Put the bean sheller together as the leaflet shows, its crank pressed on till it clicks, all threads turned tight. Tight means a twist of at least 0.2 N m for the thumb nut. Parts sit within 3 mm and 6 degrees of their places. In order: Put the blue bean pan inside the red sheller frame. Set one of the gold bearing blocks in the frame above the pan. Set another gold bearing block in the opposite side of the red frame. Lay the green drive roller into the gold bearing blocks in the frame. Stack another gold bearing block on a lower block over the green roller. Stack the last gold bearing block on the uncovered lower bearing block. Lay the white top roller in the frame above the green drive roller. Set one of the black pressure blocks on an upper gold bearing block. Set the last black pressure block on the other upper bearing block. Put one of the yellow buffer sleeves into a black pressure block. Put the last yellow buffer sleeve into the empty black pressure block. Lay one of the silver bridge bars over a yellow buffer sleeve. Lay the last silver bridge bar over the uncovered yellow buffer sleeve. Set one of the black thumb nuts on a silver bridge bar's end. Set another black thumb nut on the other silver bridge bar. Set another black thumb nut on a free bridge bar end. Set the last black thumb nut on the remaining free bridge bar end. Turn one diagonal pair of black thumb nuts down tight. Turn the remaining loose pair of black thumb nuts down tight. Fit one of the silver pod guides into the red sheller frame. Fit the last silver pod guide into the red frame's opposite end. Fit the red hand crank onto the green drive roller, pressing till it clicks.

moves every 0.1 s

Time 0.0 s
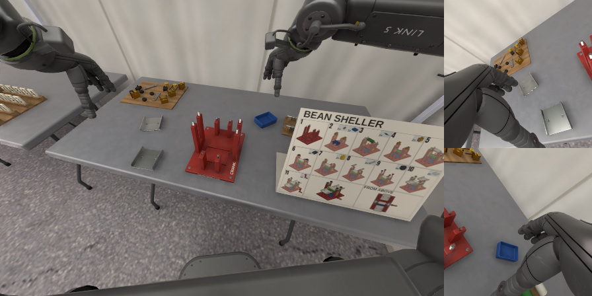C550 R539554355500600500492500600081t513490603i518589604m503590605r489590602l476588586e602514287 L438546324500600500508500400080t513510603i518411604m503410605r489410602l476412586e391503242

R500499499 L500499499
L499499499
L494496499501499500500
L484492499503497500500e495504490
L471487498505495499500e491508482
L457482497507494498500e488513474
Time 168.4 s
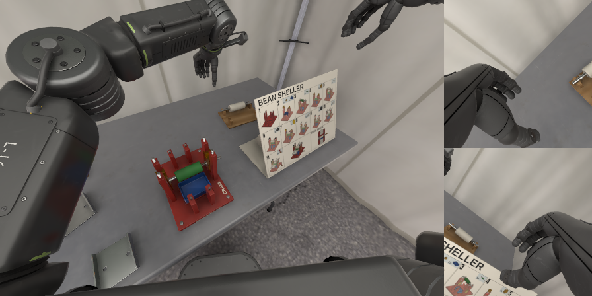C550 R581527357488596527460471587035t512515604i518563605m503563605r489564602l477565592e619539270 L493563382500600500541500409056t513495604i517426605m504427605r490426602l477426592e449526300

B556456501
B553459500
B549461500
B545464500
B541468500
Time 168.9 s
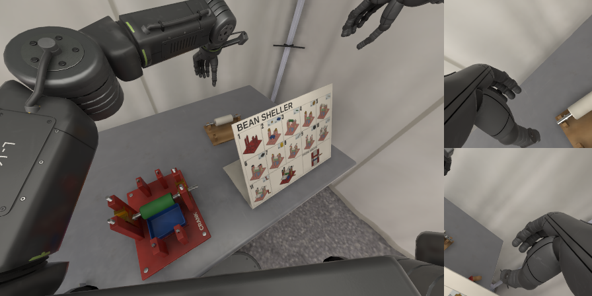C550 R581527357488596527460471587035t512515604i518563605m503563605r489564602l477565592e620539271 L493563381500600500541500409056t513495604i517426605m504427605r490426602l477426592e449525300

B536472500
B531477500
B525481500
B518486500
B512491500
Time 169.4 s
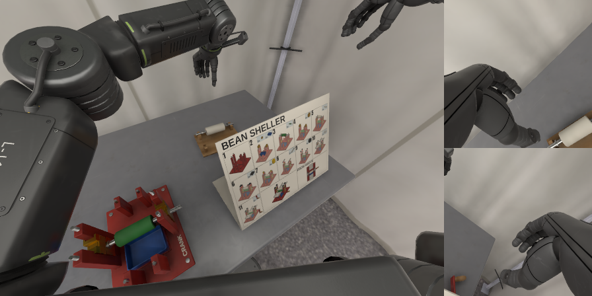C550 R581527357488596527460471587035t512515604i518563605m503563605r489564602l477565592e621539272 L493563381500600500541500409056t513495604i517426605m504427605r490426602l477426592e450525301

B505496500
hold
hold
hold
hold
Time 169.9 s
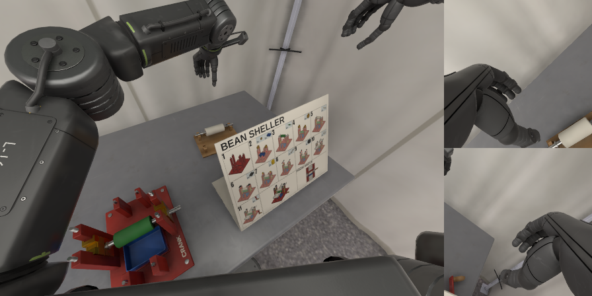C550 R581527357488596527460471587035t512515604i518563605m503563605r489564602l477565592e621539274 L493563382500600500541500409056t513495604i517426605m504427605r490426602l477426592e451526303

hold
hold
hold
L499519498e499506502
L500540498e496514505
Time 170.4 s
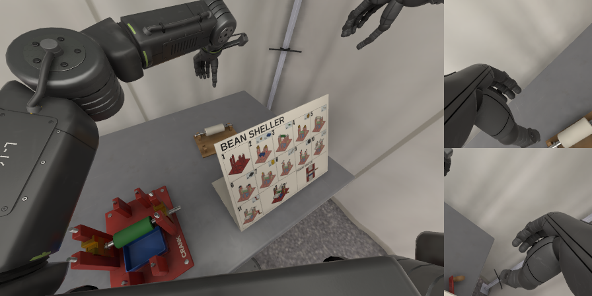C550 R581527357488596527460471587035t512515604i518563605m503563605r489564602l477565592e621539274 L493565382500600500541500409056t513495604i517426605m504427605r490426602l477426592e451526303

L500558499e495522507
L500564499
L500565498
L500566497
L501566498500501500500
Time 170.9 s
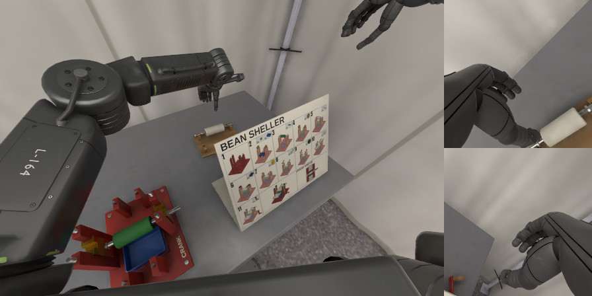C550 R581527357488596527460471587035t512515604i518563605m503563605r489564602l477565592e621539274 L493591382500600500541500409056t513495604i517426605m504427605r490426602l477426592e449536306

L500562498e505531505
L500545498
hold
hold
hold
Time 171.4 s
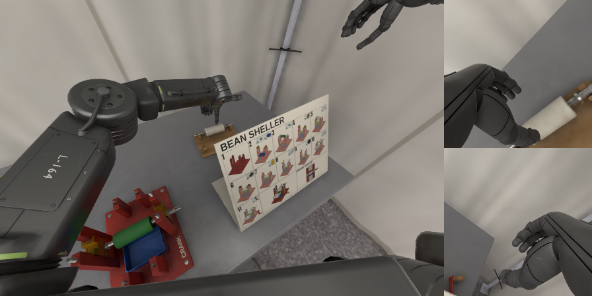C550 R581527357488596527460471587035t512515604i518563605m503563605r489564602l477565592e621539274 L494605381500600500540500409056t513495604i517426605m504427605r490426602l477426592e450544307

L499500499
hold
L500508499
L501524498
L502537498e506530502
L501542498e504538500
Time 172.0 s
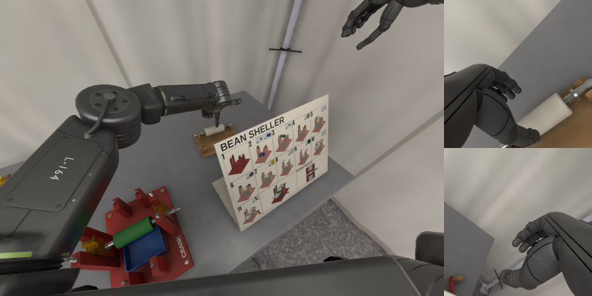C550 R581527357488596527460471587035t512515604i518563605m503563605r489564602l477565592e621539274 L494611382500600500540500409056t513495604i517426605m504427605r490426602l477426592e451548307

L500538498e504538500
L499530499e504533499
L499520498
hold
hold
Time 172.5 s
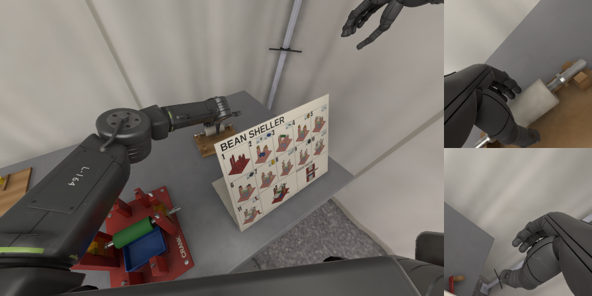C550 R582527357488596527460471587035t512515604i518563605m503563605r489564602l477565592e621539274 L494622381500600500541500409056t513495604i517426605m504427605r490426602l477426592e451559307

hold
Lt500494500i500505500m500505500r500505500l500504500
L499499499l500504500
Li500505500m500505500r500505500l500503500
Lt500495500i500505500m500505500r500505500l499499499
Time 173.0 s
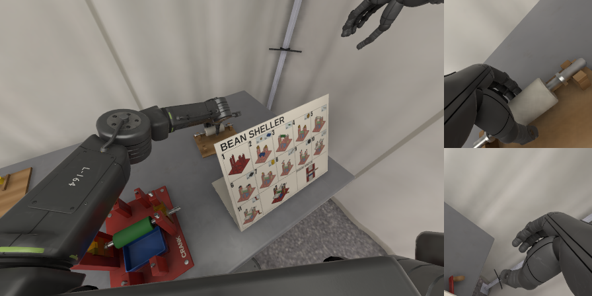C550 R581527357488596527460471587035t512515604i518563605m503563605r489564602l477565592e621539274 L494623381500600500540500409046t513490604i517431605m504431606r490430602l478432593e451559307

Lt500496500i500505500m500505500r500505500l499497498
Lt500496500i500505500m500505500r500505500l499496498
Lt500496500i500505500m500506500r500505500l499492498
Lt500496500i500505500m500506500r500505500
Lt500499500i500505500m500501500r500505500
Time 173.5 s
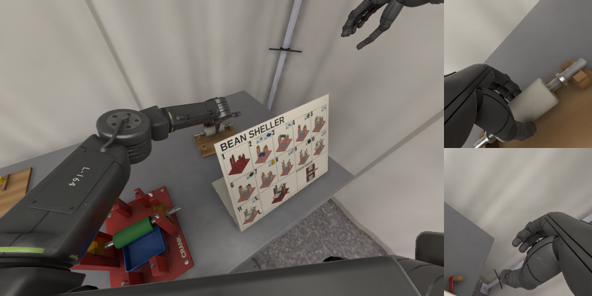C550 R581527357488596527460471587035t512515604i518563605m503563605r489564602l477565592e621539274 L494623381500600500540500409035t513486605i517438605m504438606r490438602l477427592e451559307

Lt500494499i500502499m500502499r500505500
Lt501482496i500507498m500504498r500502500l500501500
Lt502471491i500512496m500507497r500503499
L499497499t502470491i500514497m500508498r500504499
L499492499t502470491i500515497m500509498
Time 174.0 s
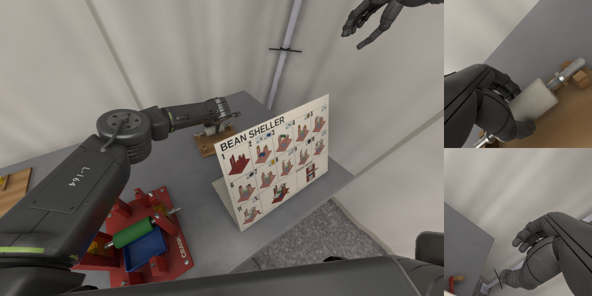C550 R581527357488596527460471587035t512515604i518563605m503563605r489564602l477565592e621539274 L494623381500600500540500409032t513483604i518439605m504438605r490439602l477429593e451559307

L499483499t502471491
L499472499i499516496
L499463499
L499456499
L499460499
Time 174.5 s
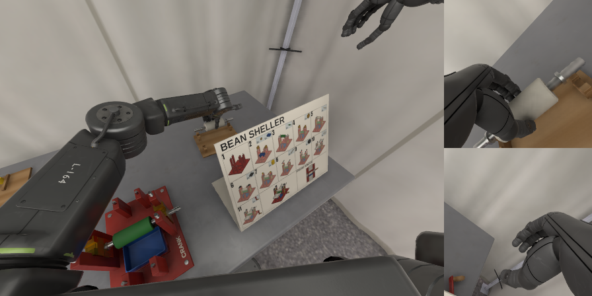C550 R581527357488596527460471587035t512515604i518563605m503563605r489564602l477565592e621539274 L494614381500600500541500409032t513483605i517439605m503439606r489439602l477429593e449554307

L499473498
hold
hold
hold
L499498499
B500501500
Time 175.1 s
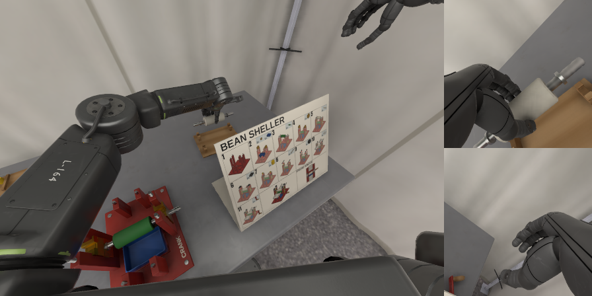C550 R581527357488596527460471587035t512515604i518563605m503563605r489564602l477565592e621539274 L494606381500600500540500409032t513483605i517439605m503439606r489439602l477428593e448551307

B497506500
B493515500
B487526500
B482537500
L496497497500500499500 B478547500
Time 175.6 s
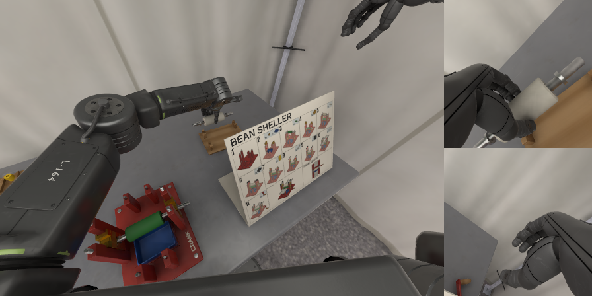C550 R581527357488596527460471587035t512515604i518563605m503563605r489564602l477565592e620539273 L494606381500600500541500409032t514483605i517439605m503439606r489439602l477428593e447550307

Lt500472490r501505499 B475554500
B472559499
B470562499
B470563500
L500498498 B471561500
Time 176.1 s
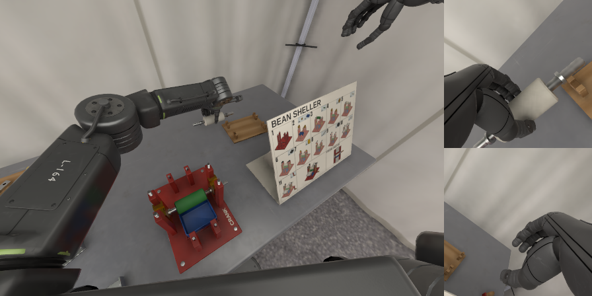C550 R581527357488596527460471587035t512515604i518563605m503563605r489564602l477565592e621539274 L494606381500600500540500409032t513483604i517439605m503438606r490439602l477427592e448551307

B473557500
B475551500
B479544500
B483535500
B489524500
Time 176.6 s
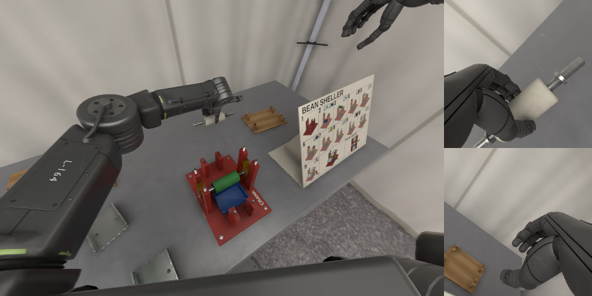C550 R582527357488596527460471587035t512515604i518563605m503563605r489564602l477565592e622539274 L495606382501600500540500409032t513483604i517439605m503438606r490439602l477427592e449551308

B494512500
hold
hold
hold
hold
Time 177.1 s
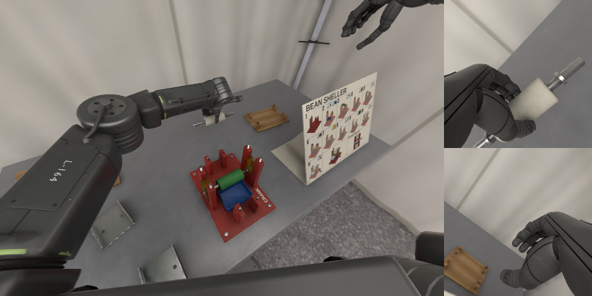C550 R582528357488596527460471587035t512515604i518563605m503563605r489564602l477565592e621539273 L495607381500600500540500409032t513483604i517439605m503438606r490439602l477427592e448551307

hold
hold
hold
hold
hold
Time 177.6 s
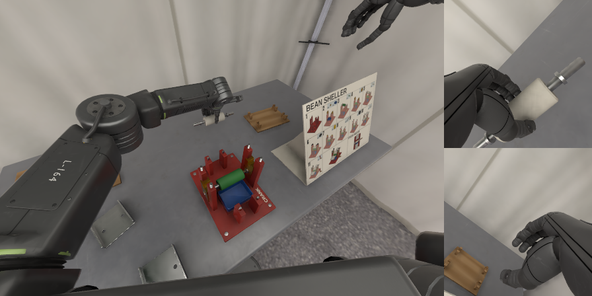C550 R582527357488596527460471587035t512515604i518563605m503563605r489564602l477565592e621539274 L495606381500600500540500409032t513483604i517439605m503438606r490439602l477427592e448551307

Lt499472491
hold
hold
L500496496
L504483481e493481499
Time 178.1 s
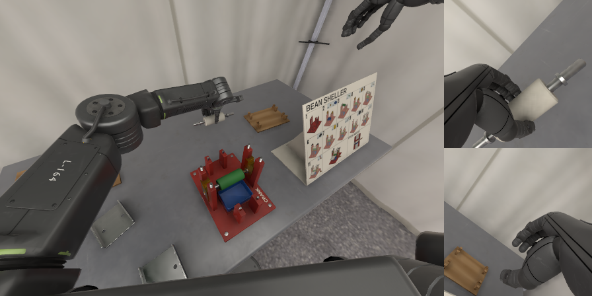C550 R581527357488596527460471587035t512515604i518563605m503563605r489564602l477565592e621539274 L495606381500600500540500409032t512483604i517439605m503438606r490439602l477427592e448551307

L507469464e486459496
L510457449500499500500e486441492
L510453442500498500500e492430486
L511452439e499426480
L511454438499498500500e506426474
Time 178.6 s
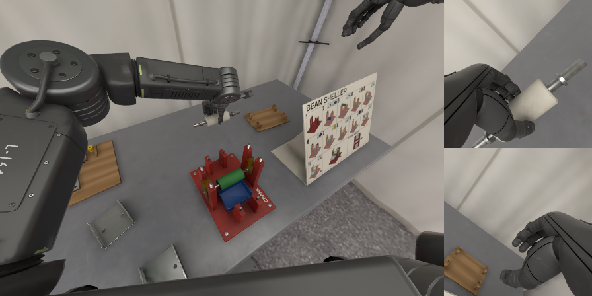C550 R582527357488596527460471587035t512515604i518563605m503563605r489564602l477565592e621539274 L499592364501600501541501409032t512483604i517439605m503438606r490439602l477427592e444529304

L511458436499498500500e511428469
L512464433499498500500e516432464
L513471430499498500500e517442464
L514479427499498500500e520449463
L514487426499498500500e520460466
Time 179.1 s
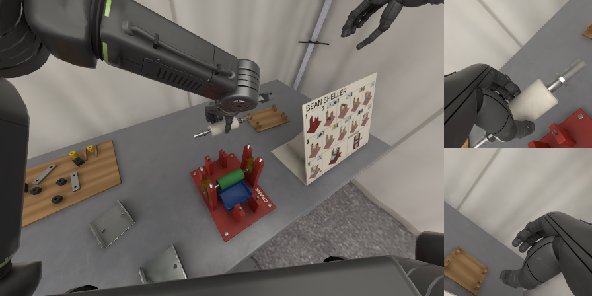C550 R581527357488596527460471587035t512515604i518563605m503563605r489564602l477565592e621539274 L504578336501600501544501410032t512483604i517439605m503438606r490439602l477427592e448504291

L514494426499498500500e518471473
L513503429499498500500e512490489
L511512437e508508507
L507524455t502472491r500505498e506524522
L504535475e508532528
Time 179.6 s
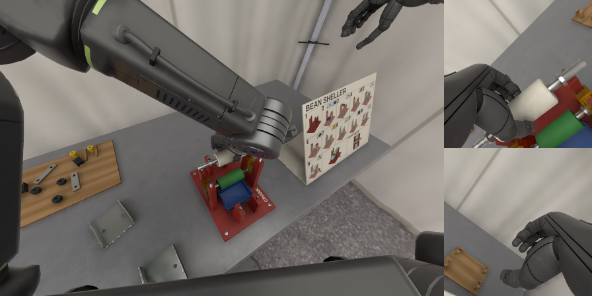C550 R581527358488596527460471587035t512515604i518563605m503563605r489564602l477565592e621539274 L509582312501600501545501411032t512483604i517439605m503439606r490439602l477427592e453499287

L502543489e510536528
L500545496e511534524
L499533497e509525516
hold
hold
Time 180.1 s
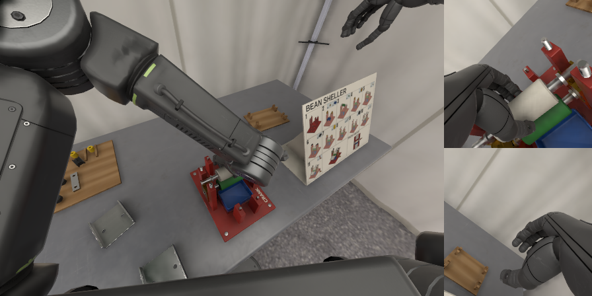C550 R581527357488596527460471587035t512515604i518563605m503563605r489564602l477565592e621539274 L509596310501600501545500411032t513483604i517439605m503439606r490439602l477427592e457510295

hold
hold
Lr500504499
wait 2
L499499499501498499500
L499499500501497498500
hold
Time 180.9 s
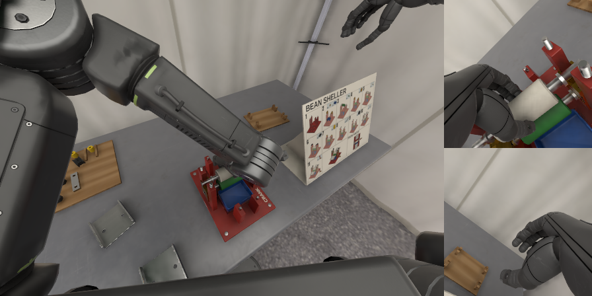C550 R581527357488596527460471587035t512515604i518563605m503563605r489564602l477565592e621539274 L509596310502600501547500412032t513483604i517439605m503439606r489439602l477427592e457511295

hold
L499502499501499499500
L499505499
L499508498
L499509499
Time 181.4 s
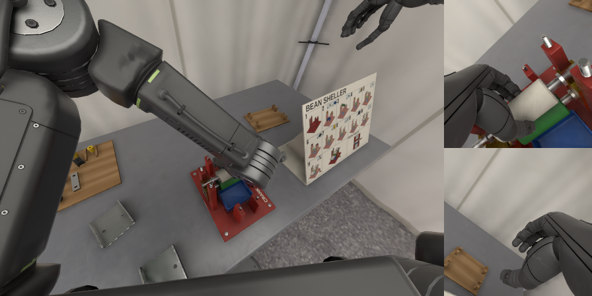C550 R581527357488596527460471587035t512515604i518563605m503563605r489564602l477565592e621539274 L509598310503600502548500412032t513483604i517439605m503439606r489439602l477427592e457512296

L499509499
L499509499e502510505
hold
L499503499
hold
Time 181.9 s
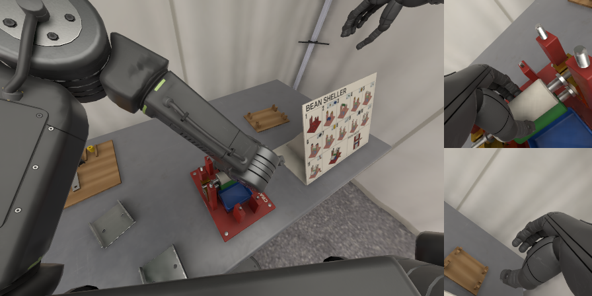C550 R581527357488596527460471587035t512515604i518563605m503563605r489564602l477565592e621539274 L509601310503600502548500412032t512483604i517439605m503439606r489439602l477427592e458514297

hold
L499500499t501478494i500512497m501507498r500503500
Lt500492499i500504500m500502500r500501500l500499500
Lt500501500i500499500m500499500r500499500
Lt500501500i500499500r500499500
Lt500501500i500498500m500498500r500498500l500498499
Lt500502500i500498500m500497500r500497500l500497499
Lt500505500i500494500m500494500r500494500l500494498
Lt500507500i500493500m500494500r500493500l500492497
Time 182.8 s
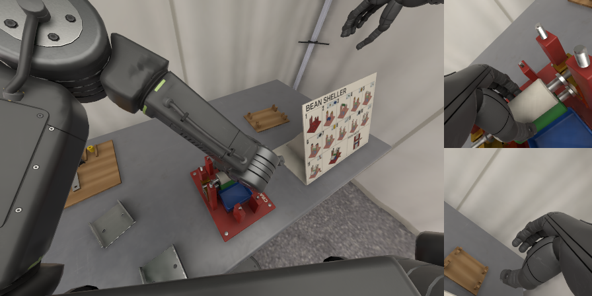C550 R581527358488596527460471587035t512515604i518563605m503563605r489564602l477565592e621539274 L509601310503600502548500412040t513487605i517435606m503434606r489435602l477425592e458515298

Lt500504500i500495500r500495500
Lr500498500l500498499
L500496499l500501500
L500481499l500503501e496487493
L499463499l500503501e491475485
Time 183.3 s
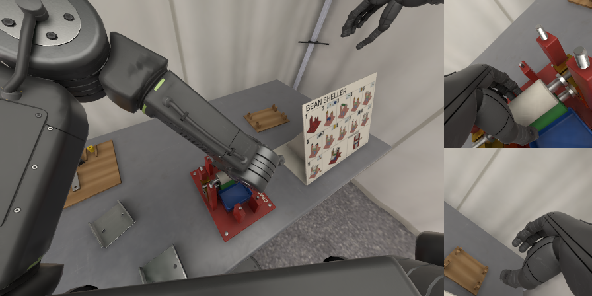C550 R581527357488596527460471587035t512515604i518563605m503563605r489564602l477565592e621539274 L509600310503600502548500412048t512491605i517430606m503430606r489430602l477421590e458514297

L499448499l500503501e487465478
L497442500500501500500l500504502e484461473
L486446506500503500500l500504501e477458467
L472454514500506500500l500504501e469457461
L455466522500509500500l500503500e456465463
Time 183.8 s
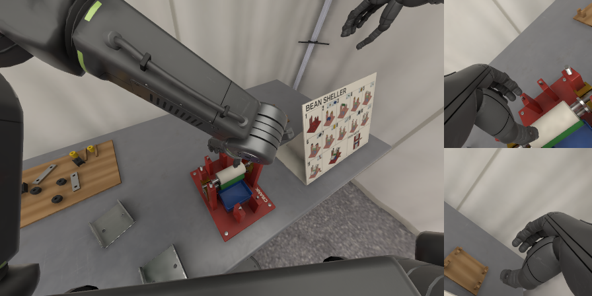C550 R581527358488596527460471587035t512515604i518563605m503563605r489564602l477565592e621539274 L506580312503600502546500411048t512491605i517430606m503430606r489430602l477427592e450498286

L444475528500512500500e443480472
L438481531500513501500e433496480
L435484533500513501500e430507484
L435485533500513501500e430514484
L435485533500513501500e433518482
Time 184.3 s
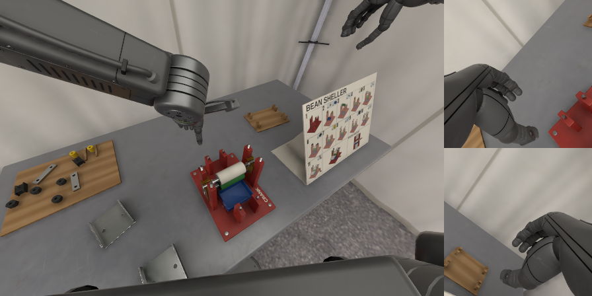C550 R582527358488596527460471587035t512515604i518563605m503563605r489564602l477565592e621539274 L483571325504600501530500405048t512491605i517430606m503430606r489430602l477428592e424495277

L435485533500513501500e436524481
L435486533501513501500e437534483
L435486533501513501500
L434488532501514501500e447541484
L432492529500514501500e452543483
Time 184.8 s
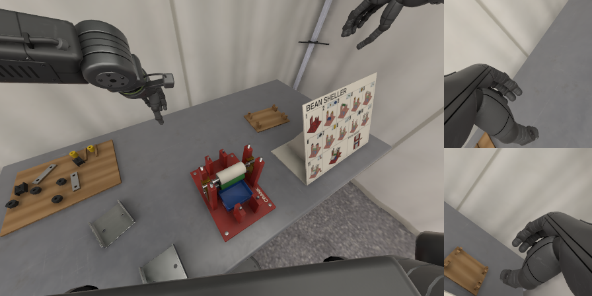C550 R582527358488596527460471587035t512515604i518563605m503563605r489564602l477565592e622539274 L458566339503600500512500401048t512491605i517430606m503430606r489430602l477428592e400507270

L430497525500514501500t500498500i500502500m500504500r500503500l500503500e458542482
L429505519501514501500t500495500i500504500r500504500l500505500e463539479
L428512513501515501500e468536477
L430519506501515501500t500495500m500502499e470539476
L431526501501515501500t501487498i500507499m500505499e472544476
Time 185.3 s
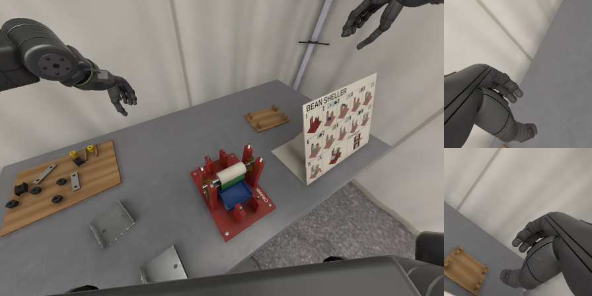C550 R582527357488596527460471587035t512515604i518563605m503563605r489564602l477565592e622539274 L431568347503600500492500400040t513487605i517434606m503434606r489434602l477433592e384523261

L433531496501514501500t500499500i500501500m500501500e476542476
L434535493500514501500t500502500
L435536491500513501500m500498500
L436536490500513501500
L437537490501513501500
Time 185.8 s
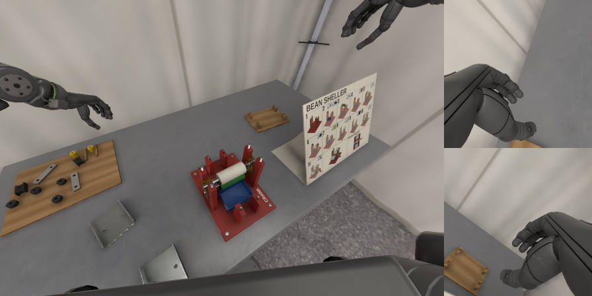C550 R582527358488596527460471587035t512515604i518563605m503563605r489564602l477565592e622539274 L405581345502600499473500404038t513486604i517435606m503435605r489434602l477433592e376538252

L437537490501514501500t500501500
L436537491501514501500
L436536491500514502500
L437537490500513502500e501511510
L437536490501513502500e503509516
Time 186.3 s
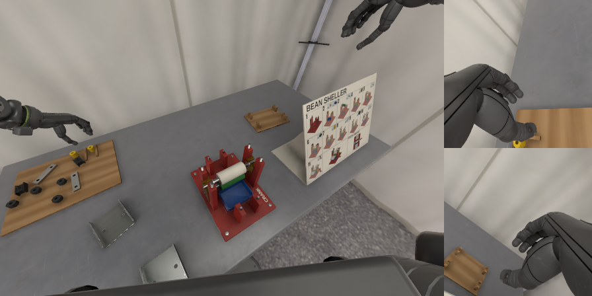C550 R582527358488596527460471587035t512515604i518563605m503563605r489564602l477565592e622539274 L379596342502600499455500410039t513486604i517435606m503435605r489434602l477433592e375546250

L437536490501513501500
L440534491501513501500
L457525494501510501500
L476514496
hold
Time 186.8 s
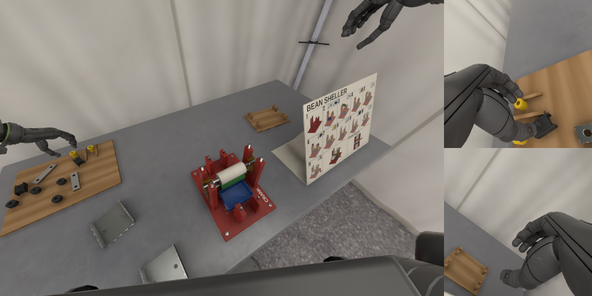C550 R582527358488596527460471587035t512515604i518563605m503563605r489564602l477565592e622539274 L360608340502600500443501418039t513486604i517435606m503435605r489434602l477433592e378550259

hold
hold
hold
L501499500
hold
L502499500
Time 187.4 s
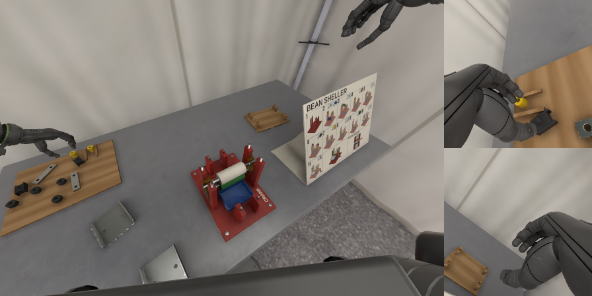C550 R582527358488596527460471587035t512515604i518563605m503563605r489564602l477565592e622539274 L358609339501600500442500419039t513486604i517435606m503435605r489434602l477433592e378550259

L502499500
L502499500
hold
hold
hold
L499515499500501501500
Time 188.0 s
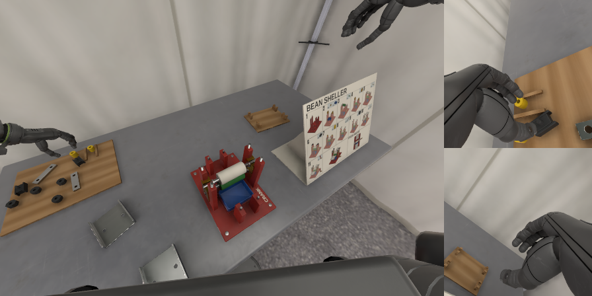C550 R582527358488596527460471587035t512515604i518563605m503563605r489564602l477565592e622539274 L359609340501600500442500419039t513486604i517435606m503435605r489434602l477433592e378550259

L498531500500502501500
L498542500
L498542500e507527514
L500534499
L500525498
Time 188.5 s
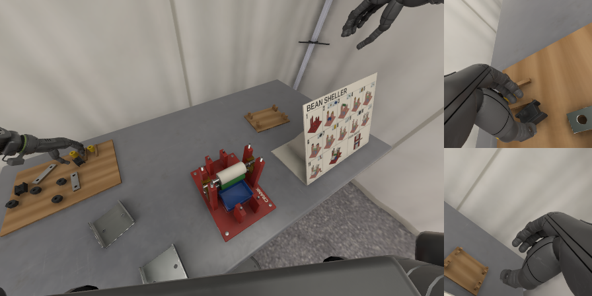C550 R582527358488596527460471587035t512515604i518563605m503563605r489564602l477565592e622539274 L358622340500600500441500420039t513486604i517435606m503435605r489434602l477433592e380558263

L501514498
hold
Lt500497500i500503500m500502500r500503500l500503500
Lt500492500i501509500m500508500r500508500l500509500
Lt500493500i501507500m500506501r500507500l500506500
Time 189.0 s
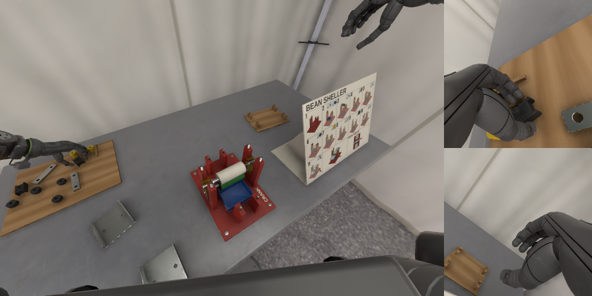C550 R582527358488596527460471587035t512515604i518563605m503563605r489564602l477565592e621539274 L358625340500600501441501419037t513485604i517436605m503436605r489435602l477434592e380560264

Lt500495499i501504499m500501500r500506500l500505500
Lt501490498i500508499m500501500r500505500l500504500
Lt501486496i500511498m500503499r500504500l500504500
Lr500503500
Lt501489497
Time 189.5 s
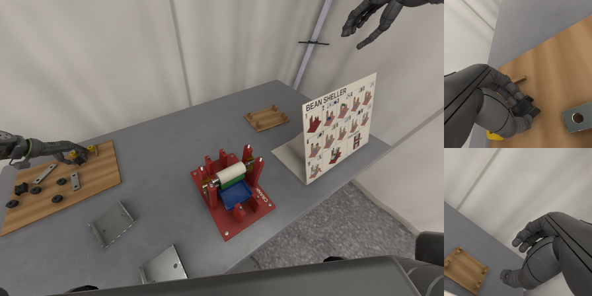C550 R582527358488596527460471587035t512515604i518563605m503563605r489564602l477565592e621539274 L358625341500600501441501419021t513476603i517441605m503442605r489443602l477443592e380560264

L499503498m500503499l500501500
L499499498t500489497r501503499l500501500
L499493498
L499482498m500504499l500501500
L500469499
